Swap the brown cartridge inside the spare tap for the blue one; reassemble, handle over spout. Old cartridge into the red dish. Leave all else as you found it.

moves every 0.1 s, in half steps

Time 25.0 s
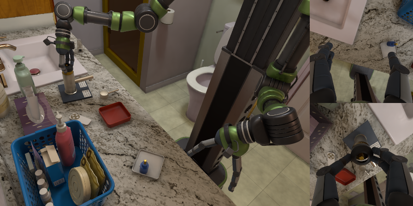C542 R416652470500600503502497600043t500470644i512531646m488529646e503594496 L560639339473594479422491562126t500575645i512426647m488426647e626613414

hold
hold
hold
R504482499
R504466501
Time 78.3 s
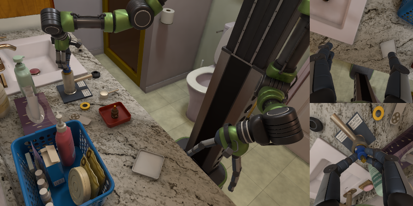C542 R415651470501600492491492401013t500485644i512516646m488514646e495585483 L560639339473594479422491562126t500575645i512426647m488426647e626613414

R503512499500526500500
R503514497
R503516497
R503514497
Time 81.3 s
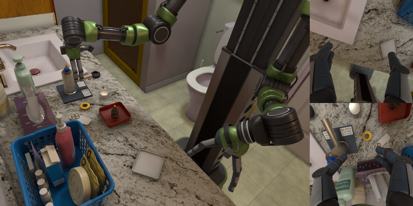C542 R432650452502600495549494413067t500457645i512541646m488541646e515599480 L560639339473594479422491562126t500575645i512426647m488426647e626613414

R525566477501454503500
R522568480501454503500
R521570484501456503500
R516570487501456503500
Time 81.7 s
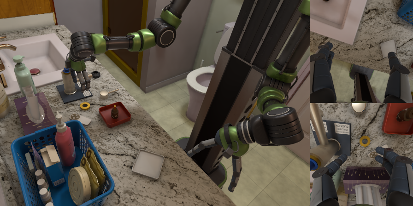C542 R435662449502600497571496429067t500457645i512541646m488541646e521602481 L560639339473594479422491562126t500575645i512426647m488426647e626613414

R513570488501454503500
R513572488501454503500
R512574490501454503500
R512570490501456503500
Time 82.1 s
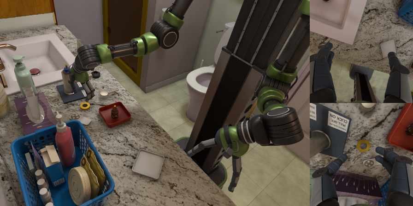C542 R437674446502600499587497451067t500457645i512541646m488541646e524604482 L560639339473594479422491562126t500575645i512426647m488426647e626613414

R511562493501462503500
R510550495499470502500
R505530498499482502500
hold
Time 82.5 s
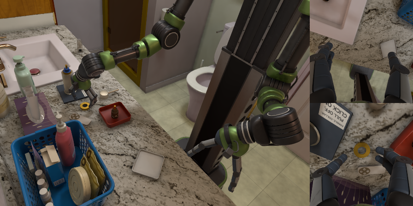C542 R438682445502600499594498466067t500457645i512541646m488541646e526605483 L560639339473594479422491562126t500575645i512426647m488426647e626613414

R502502501
hold
hold
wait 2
R504512501t500505500i500495500m500495500
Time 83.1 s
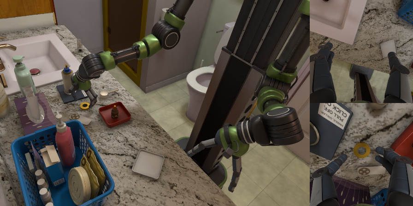C542 R438682445501600499594498466067t500457645i512541646m488541646e526605483 L560639339473594479422491562126t500575645i512426647m488426647e626613414

R504524501
R504536501500498500500t500505500i500495500
R504536501t500505500i500495500m500495500
R502526501t500505500i500495500m500495500
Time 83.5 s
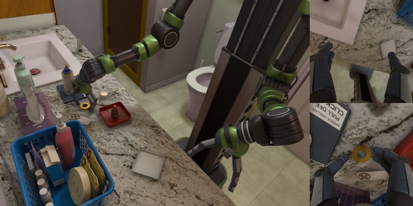C542 R439688445502600499594498467055t500463645i512535646m488535646e525604482 L560639339473594479422491562126t500575645i512426647m488426647e626613414

Rt500505500i500495500m500495500
Rt500504500i500495500m500495500
Rt500504500i500495500m500495500
Rt500504500i500495500m500495500
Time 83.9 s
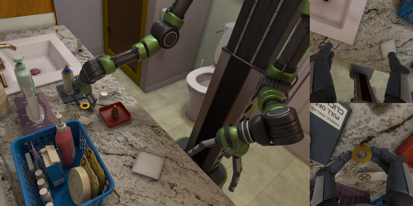C542 R438688445501600499594499467047t500466645i512531646m488530646e524604482 L560639339473594479422491562126t500575645i512426647m488426647e626613414

Rt500504500i500495500m500495500
Rt500504500i500495500m500495500
R505502504t500504500i500495500m500496500
R505492504t500500501i500495500m500496500
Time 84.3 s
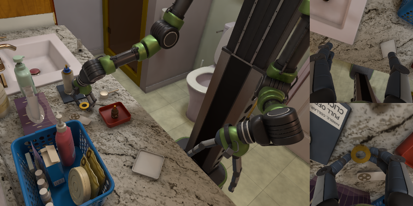C542 R438688445501600499594499467041t500468645i512527647m488526646e524604482 L560639339473594479422491562126t500575645i512426647m488426647e626613414

R505474504i500499500m500499500
R501444504501496498500t500506499i500497499m500496499
R495416507500490500500t500513497i500494498m500494498
R487392517500484500500t500516495i500491497m500491497
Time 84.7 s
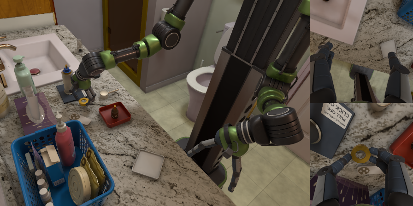C542 R438679446501600500595499470039t500469645i512527646m488525646e527605484 L560639339473594479422491562126t500575645i512426647m488426647e626613414

R480382527500480500500t500514496i500490497
R467380537500478500500i500488497m500489497
R458384546500478500500m500488497
R451390552500478500500
